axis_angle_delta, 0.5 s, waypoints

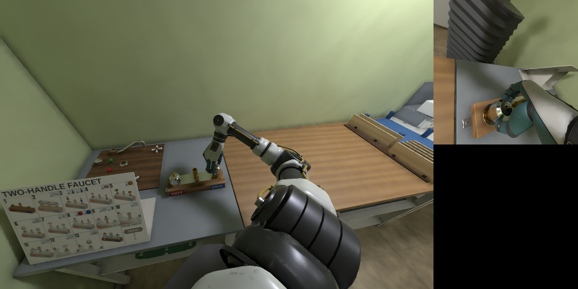R 353 -398 131, 0 0 -100, -17 99 0, 44, tips 15 17 125, 24 76 125, 7 76 125, -10 43 56, -22 42 51. Base. Head -48 42. Camera 47 -68 689, 50 -55 -67, -74 -67 0

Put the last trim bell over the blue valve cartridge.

position: 0.0 0.0 -0.8; gripper: 2.9; thumb: 0.1 1.0 -0.1; index: -0.1 -0.5 -0.1; middle: 0.0 -0.4 -0.1; ring: 0.0 -0.1 0.0; little: 0.0 0.0 0.0
base: 0.0 0.0 0.0
head: 0.1 0.0
